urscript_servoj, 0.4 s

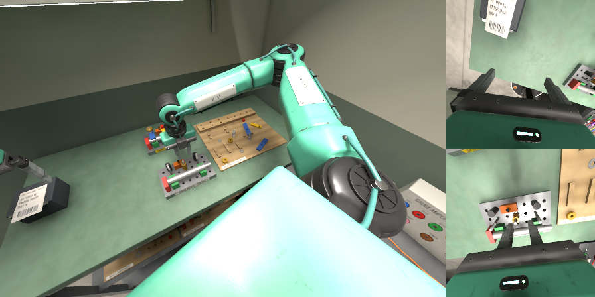R joints 102 43 -107 117 -87 78 -97, 505 -173 980, 0 -1 -100, -19 -98 0, 32. L joints 98 48 -87 105 -82 98 -123, 566 239 1093, 0 0 -100, 0 -100 0, 110. Torso joints 651. Base. Head -40 48. Camera 116 -49 1440, 51 -43 -75, -64 -77 0
servoj([1.7770, 0.7559, -1.8755, 2.0429, -1.5176, 1.3614, -1.6907]) # right
rq_move(181) # right
servoj([1.7142, 0.8454, -1.5139, 1.8354, -1.4368, 1.7024, -2.1399]) # left
rq_move(0) # left
set_torso([0.651])
set_base([0.000, 0.000, 0.0000])
set_head([-0.6949, 0.8428])

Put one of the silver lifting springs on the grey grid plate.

servoj([1.8559, 0.9566, -1.8868, 2.0334, -1.4666, 1.4290, -1.9062]) # right
servoj([1.7149, 0.8446, -1.5135, 1.8337, -1.4361, 1.7034, -2.1406]) # left
set_base([0.000, 0.000, 0.0004])
